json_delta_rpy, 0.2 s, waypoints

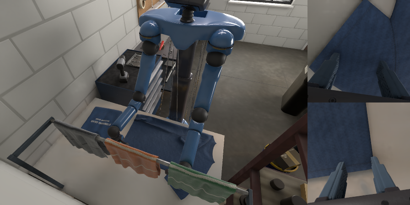R 601 -271 851, 0 0 -100, 100 0 0, 45. L 665 202 846, -1 0 -100, -100 0 1, 70. Base. Camera 983 165 1902, -63 -26 -74, -36 93 -2

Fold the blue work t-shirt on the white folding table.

{"right": {"position": {"x": 0.1, "y": -1.0, "z": -4.4}}, "left": {"position": {"x": 0.2, "y": 0.0, "z": -0.4}, "rotation": {"roll": 0.0, "pitch": -0.2, "yaw": 0.0}}}
